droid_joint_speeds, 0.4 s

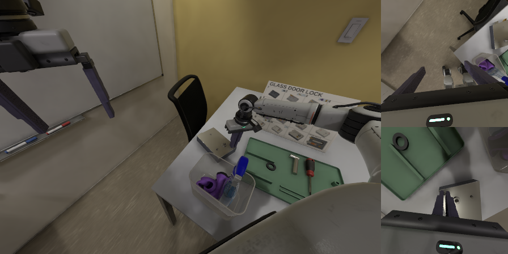R joints 67 65 -82 88 -99 76 -146, 460 -416 59, 0 1 -100, 19 98 1, 7. L joints 128 25 -105 83 -57 97 -125, 465 121 407, 0 0 -100, 0 -100 0, 128. Torso joints 373. Base. Head -23 43. Camera 146 -32 597, 67 -29 -68, -39 -92 0

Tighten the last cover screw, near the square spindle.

[0.04, 0.00, -0.05, 0.02, -0.01, 0.00, 1.91, 1.00, 0.00, 0.00, 0.00, -0.01, 0.00, 0.01, 0.00, 0.00, -0.003, 0.000, 0.000, 0.000, 0.00, 0.00]
